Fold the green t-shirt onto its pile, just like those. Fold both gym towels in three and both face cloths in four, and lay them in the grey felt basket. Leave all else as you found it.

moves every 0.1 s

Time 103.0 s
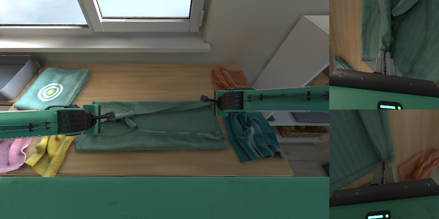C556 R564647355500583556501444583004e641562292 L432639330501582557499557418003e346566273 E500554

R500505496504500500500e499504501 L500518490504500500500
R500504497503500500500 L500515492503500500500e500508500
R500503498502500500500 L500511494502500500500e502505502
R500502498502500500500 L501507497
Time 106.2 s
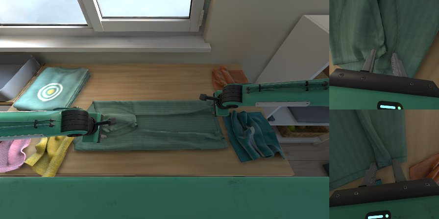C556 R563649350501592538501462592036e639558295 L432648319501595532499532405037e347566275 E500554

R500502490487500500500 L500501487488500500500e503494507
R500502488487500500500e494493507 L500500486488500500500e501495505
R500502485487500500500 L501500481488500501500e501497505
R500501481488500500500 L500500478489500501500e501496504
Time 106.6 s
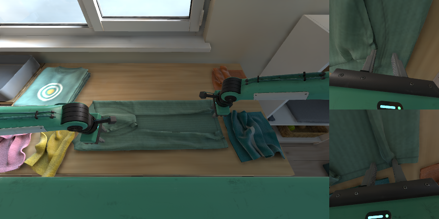C556 R563651345501599517501483599036e637555297 L432648312500599512499512401037e348564277 E500554

R500501477488500500500 L500499479490499500500e499498500
R501500475489500500500 L500496483492498500500e499499499
R500495479492502500500 L499488488495496500500
R500489484496505500500 L498481491498495500500
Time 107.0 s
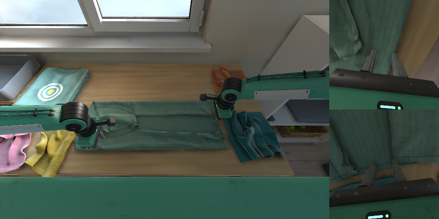C556 R563651335501600501503499600036e638554297 L431646305500600500502500400037e347563276 E500554

R500481489499506500500 L498478494500493500500
R500475492500507500500 L498479498501491500500
R500476495500510500500 L498482501500490500500
R499479498500512500503 L497483503500489500503
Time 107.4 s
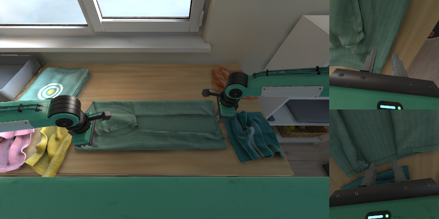C556 R563641332501600500515499599036e640551294 L430637304500600500515500401037e345560273 E500554

R498479500500513500500 L496485504500488500500
R497480500500513500503 L496485505500488500503
R496482499500512500500 L497487507500490500500
R497485499500510500500e498492501 L498490507500492500500
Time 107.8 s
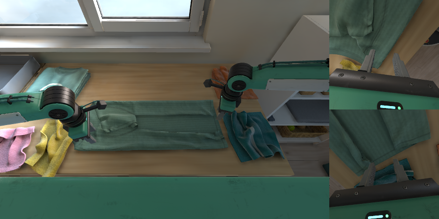C556 R562633332501600500534499594042e641548293 L429631307500600500532500405042e345558271 E500554

R497488499500508500500 L498492507500493500500
R497491499500506500500 L498493506500494500500
R498494499500504500500 L499495504500496500500
R500496499500502500503
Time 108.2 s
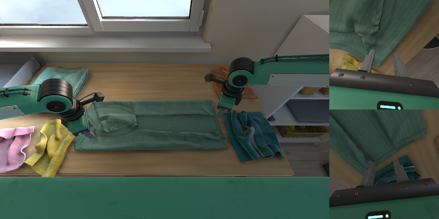C556 R561629332501600500543500590042e640546293 L428628309500600500540500408042e345557271 E500554

R500497499 L500499500
hold
hold
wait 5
L500500500
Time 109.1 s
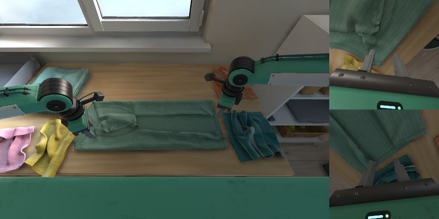C556 R560628332501600500543500590045e640545293 L428628310500600500540500409042e345557271 E500554

hold
hold
L501499499
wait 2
L501499500500499500500
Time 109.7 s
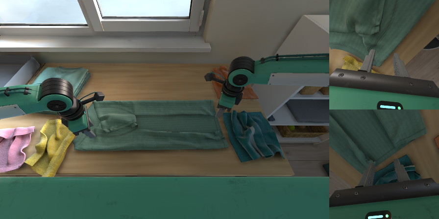C556 R560628332501600500543500590045e640545293 L428628310500600500541500409042e345557271 E500554

R500499499500501500500 L502499500500499500503
R501500498 L505499501500499500500e503497509
R501500498500502500500 L507498502501498500500e505497512
R501499498500503500500 L509497503501497500500e506499514
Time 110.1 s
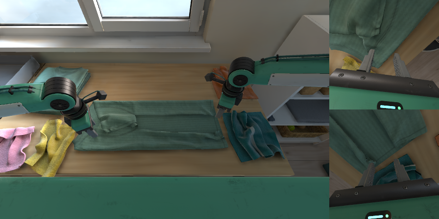C556 R561628331501600500546500589045e640546293 L430628311500600501543500410045e346557274 E500554

R500499497500503500500 L512498503500496500500e508499516
R500499496500503500500 L514498505500496500500
R501500496500504500500 L516498506500496500500
R501500496500505500500 L519498507500495500500
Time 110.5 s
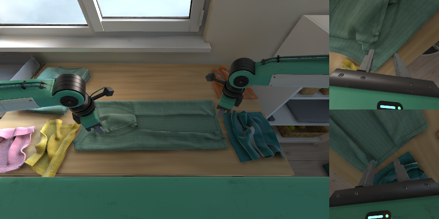C556 R561628330501600500551500586045e641546292 L437627314500600500549500413045e350556281 E500554

R501499495500505500500 L522497508500494500503
R501499494500505500500 L524497509500493500500
R501499494500506501503 L526497510500492500500
R501500493500507501500 L528497511501492500500
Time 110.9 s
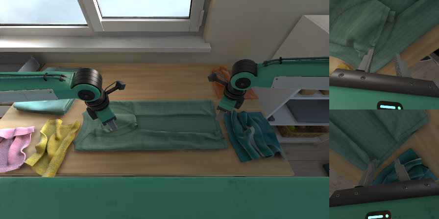C556 R561628328500600499558500581048e642546291 L448626318500600500558500419048e358557294 E500554

R501500493501507500500 L530498512501492500500e527498531
R500500493501508500500 L532498512500491500500e528498531
R500500493500508500500 L532498512500490499500e529500528
R501500492500508500500 L532498512500491499500e529502526
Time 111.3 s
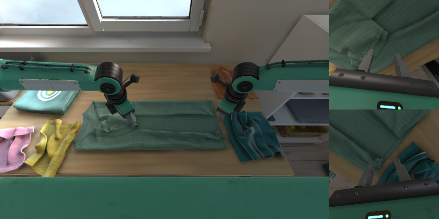C556 R561629325500600500568500574048e642547289 L462626324500600500569500428048e370556307 E500554

R501500492500508500500 L532498513500491500500e530502525
R500500492500508500500 L533499513501491500500e531501524
R500500492500507500500 L533499512501491500500e532501522
R500500492500507500500 L533499512500491499500e532502520
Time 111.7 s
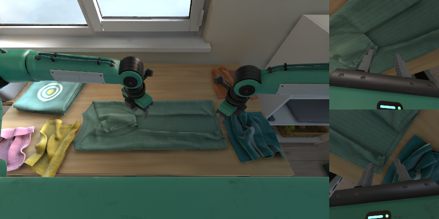C556 R561629322500600500576500565048e643547288 L477625330499600500579501439048e385556318 E500554

R501500492500508500500 L533499512500491499500
R500500492500508500500 L532499512500490500500
R500501492500508500500 L533499512501491500500
R500501492500509500500 L534500513501492499500
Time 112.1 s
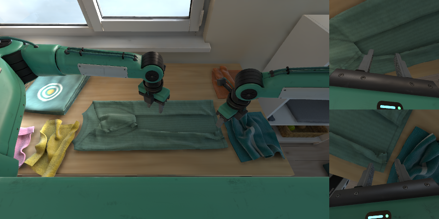C556 R562629319500600500584500555048e644548286 L492625335499600500587501450048e399557325 E500554

R500501491500509500500 L536500513500492499500
R499501491500509500500e501499499 L538501514500493500500e539502512
R500501491500509500500 L539502514501493500500e542500511
R500502490500509500500 L540503514501493500500
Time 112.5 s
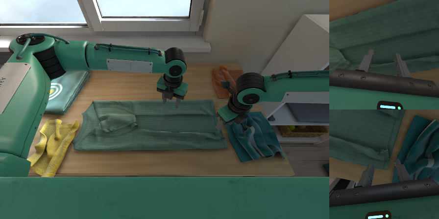C556 R562630315500600500590500544048e645548285 L508626341499600500591501460048e417558330 E500554

R499502489500509500500 L541504515500493499500
R499502490500509500500 L541504515500493499500
R499503491500509500500 L540505514501492499500
R499504490500509500500 L540506514501492500500
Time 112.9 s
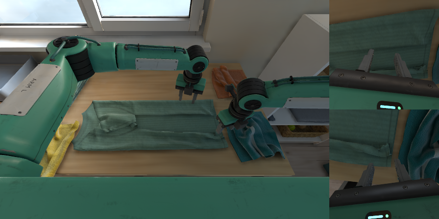C556 R562632311500600500596500529048e646549284 L528629349499600499596501472048e436561332 E500554

R499504490500509500500 L539507514501493500500e544504498
R500504491500509500500 L537507513501493499500
R500504491500509500500 L533507512501493499500
R499505492500509500500 L530509511500493499500
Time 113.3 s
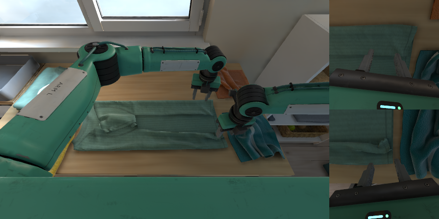C556 R562634307500600500599500515048e647551283 L545633354499600499598501483048e454564330 E500554

R499506493500510500500 L527509510500493499500
R499506493500510500500 L523509509501493500500
R499506494500509500500 L518509508501493500500
R499507495500506500500e500502501 L513509506501494499500
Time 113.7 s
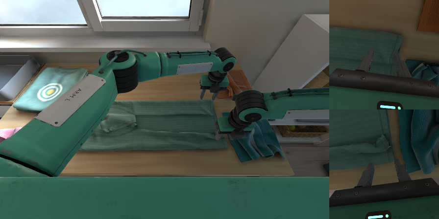C556 R561638305500600500600500501048e647554283 L554637359499600499600501494048e468568326 E500554

R499509496501504500500e500502501 L509510504
R499512497 L507512503500499500500
R499513498 L505513502500499500500
R499512499 L503512501
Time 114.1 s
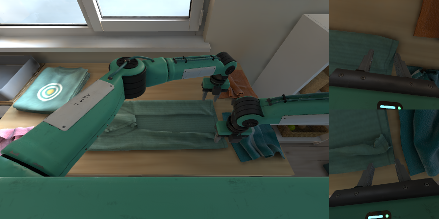C556 R561643304500600500600500499048e646555284 L558643360499600499600501496048e473571324 E500554

R499511499 L501511500
R499509499 L500508500
R499507499 L499507500e504502497
R499506499 L499506499
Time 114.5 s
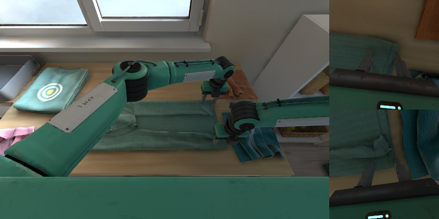C556 R561648304500600500600500499048e646558285 L558648361499600500600501496048e475574323 E500554

R499505499 L499504499
R499503499 L499503498
R500502499 L499502499
R500502499 L499501499
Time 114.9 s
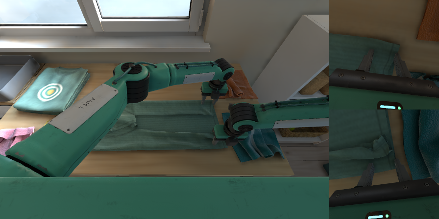C556 R562649304500600500600500499048e645559285 L558649360499600500600501496048e475575322 E500554

L499500499
hold
L499499499
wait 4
R498499499 L498498499
hold
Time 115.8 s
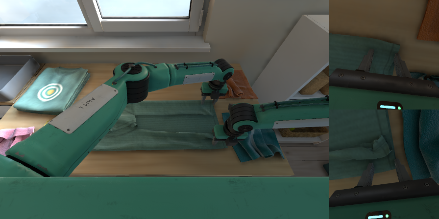C556 R561650304500600500600500499048e645559285 L558650360499600500600501496048e475575322 E500554

hold
hold
R498501500 L498501500
R496504501499500499500 L496504501501501500500
R496506501 L496507501
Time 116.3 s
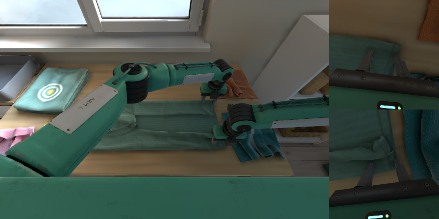C556 R561651304500600500600500499048e644560287 L557651361499600500600501495048e475576323 E500554

R498507501500500500500 L498508500500500499500
R499507499 L499507499
R499507499 L499506498
R500506499 L499506499
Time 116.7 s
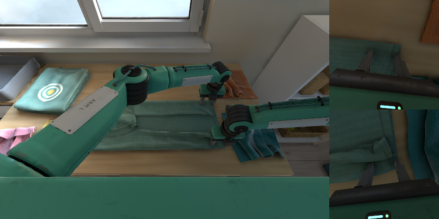C556 R560653305500600500600500499048e644561288 L557653362500600501600500495048e475577323 E500554

R500504499 L499505499
L499504499
R500503499
L499503499
R499502499
R499502499500500500490 L498503499500500500490
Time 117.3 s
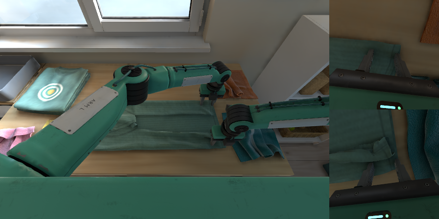C556 R560653305500600500600500499048e644561288 L557653362500600500600500495048e475577323 E500554

R498502499500500500490 L497503498500500500490
R497502499499500499492 L496502499500500501494
R496502499 L495502499
R496502499500500500490 L495503499500500500492
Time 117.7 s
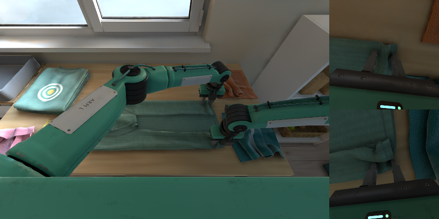C556 R559653305501600499600499499032e643561289 L556653361500600501600500495033e474577323 E500554

R496502499 L494503499
R496502499500500500494 L495503499499500500494
R496502499 L495503499
R496502499500500500492 L495503499500500501492
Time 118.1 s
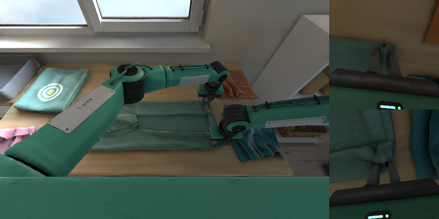C556 R558653305500600500600500499020e642562290 L555653361501600500600499495020e472577324 E500554

R495502499 L494503499
R495502499500500500494 L494503499500500500493
R495502499499500500494 L493503499500500500494
R495502499 L494503499
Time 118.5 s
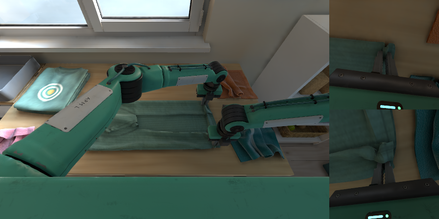C556 R557653305500600500600500499005e641562292 L553653361501600501600499495008e470577325 E500554

hold
hold
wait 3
R499499499 L497500499
R498495499500500500500 L496495499
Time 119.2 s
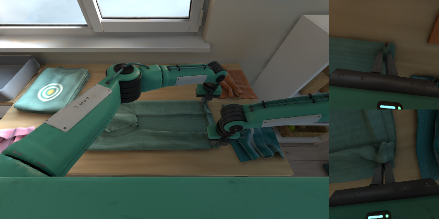C556 R556652305500600499600500499005e640562292 L553653361501600500600499495008e469577325 E500554

R496487499501500499500 L495487499500500499500
R494478499501500498500 L494478499
R491471498500500497500 L492471498500500498500
R489467499500500497500 L490467498499500497500
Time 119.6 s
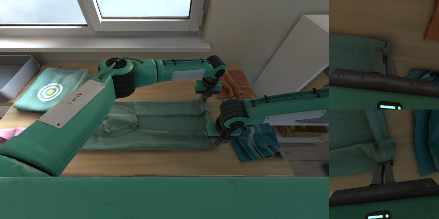C556 R554646304502600500600498499005e639558294 L551646361502600500600498495008e463573327 E500554

R487465499500500496500e487480514 L487465499499500496500e480484508
R485465499500500496500e482477518 L485464499500500496500e476481508
R482465498500500495500 L482465499500500496500
R480466497500500495500 L481466498500500496500
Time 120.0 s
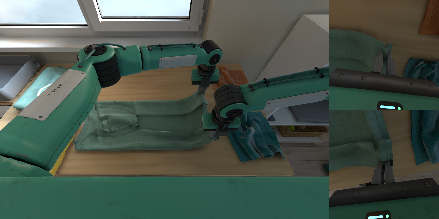C556 R547628304509600500600491499005e631548302 L544629361509600500600491495008e452565331 E500554

R478468498500500495500 L479467498500500495500
R476470498500500495500 L477468499500500495500
R474472498500500495495 L475471499499500495500
R473473499500500495500 L474474498499500495500e467490500
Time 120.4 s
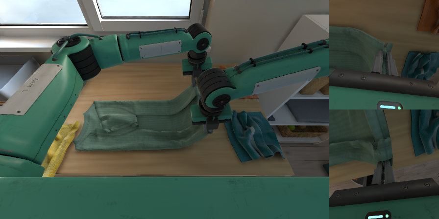C556 R537615304517599500599483499004e618539312 L535615361516599500599484495008e437560332 E500554

R472475498500500496500 L473475499500500495500
R471478498500500496500e462481515 L472477499500500496500
R474483498500500496500 L475482499500500496500
R478486499500500496500 L479486499500500497500
